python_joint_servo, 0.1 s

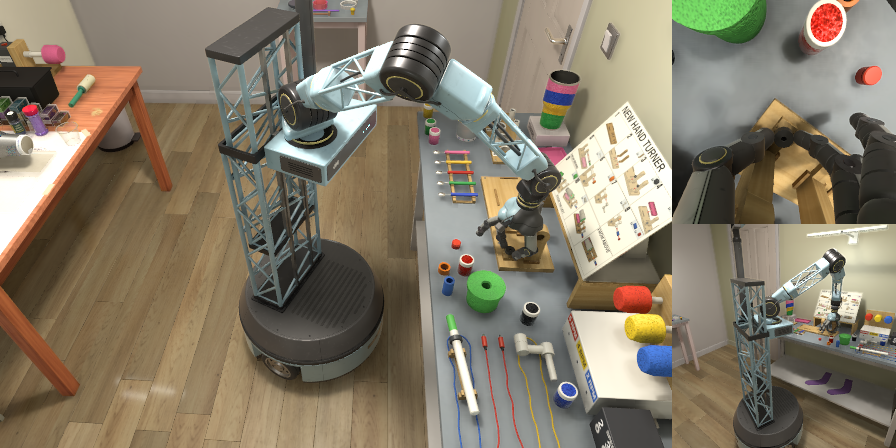R joints 30 52 42 105 -48 44 -110, 702 11 59, -3 1 -100, -85 52 3, 25, tips 0 -25 176, 30 94 176, 0 23 178, -30 105 172. Torso joints 532. Base. Camera 743 -1064 1132, -35 62 -70, 88 47 -3
arm.servo_j([0.521, 0.907, 0.727, 1.837, -0.834, 0.773, -1.927])
arm.gripper.move(0.025)
arm.move_thumb(0.000, -0.025, 0.176)
arm.move_index(0.030, 0.094, 0.176)
arm.move_middle(0.000, 0.023, 0.178)
arm.move_ring(-0.030, 0.105, 0.172)
torso.move(0.532)
base.move(0.000, 0.000, 0.000)

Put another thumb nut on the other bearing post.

arm.servo_j([0.520, 0.907, 0.726, 1.837, -0.835, 0.773, -1.925])
arm.move_middle(0.000, 0.022, 0.177)
